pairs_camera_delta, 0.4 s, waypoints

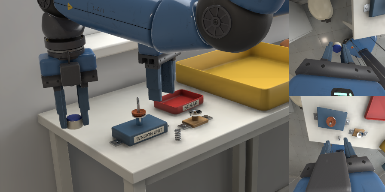R 37 -11 1040, 5 93 35, 54 -32 78, 44. L -129 41 879, 5 93 35, 97 -14 22, 28. Base. Camera 472, -5 -93 -35

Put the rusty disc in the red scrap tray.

R: position x=-50 y=+12 z=+28 rotation rx=+0.0 ry=+0.1 rz=-0.1 | L: position x=-1 y=+1 z=+1 rotation rx=-0.1 ry=+0.1 rz=+0.0 grip=-28 | base forward=+0 left=+0 turn_left=+0.0
